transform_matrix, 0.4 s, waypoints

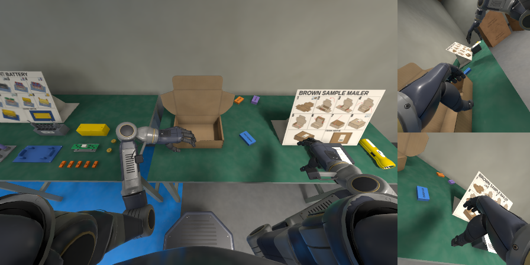R 358 -424 156, 34 -6 -94, 93 -17 34, 90, tips 14 -6 124, 21 99 125, 4 99 125, -12 100 122, -28 99 105. L 410 56 140, 8 -46 -88, -15 87 -47, 62, tips 15 -8 124, 21 -85 125, 4 -85 125, -13 -86 122, -28 -88 109. Base. Head 0 53. Camera 107 -1 645, 61 0 -80, 0 -100 0
right matrix: 0.176 0.925 0.336 0.358 0.984 -0.165 -0.062 -0.424 -0.002 0.341 -0.940 0.156; gripper: 0.090; thumb: 0.014 -0.006 0.124; index: 0.021 0.099 0.125; middle: 0.004 0.099 0.125; ring: -0.012 0.100 0.122; little: -0.028 0.099 0.105
left matrix: -0.986 -0.149 0.080 0.410 -0.169 0.870 -0.463 0.056 0.000 -0.470 -0.883 0.140; gripper: 0.062; thumb: 0.015 -0.008 0.124; index: 0.021 -0.085 0.125; middle: 0.004 -0.085 0.125; ring: -0.013 -0.086 0.122; little: -0.028 -0.088 0.109
base: 0.000 0.000 0.000
head: -0.002 0.918

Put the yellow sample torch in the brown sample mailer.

right matrix: 0.177 0.925 0.336 0.358 0.984 -0.166 -0.062 -0.423 -0.001 0.341 -0.940 0.156; thumb: 0.015 -0.006 0.124; ring: -0.013 0.099 0.122; little: -0.027 0.099 0.105
left matrix: -0.985 -0.150 0.079 0.410 -0.170 0.869 -0.466 0.058 0.001 -0.472 -0.881 0.140; little: -0.027 -0.088 0.109
base: -0.001 -0.012 0.005
head: -0.004 0.918
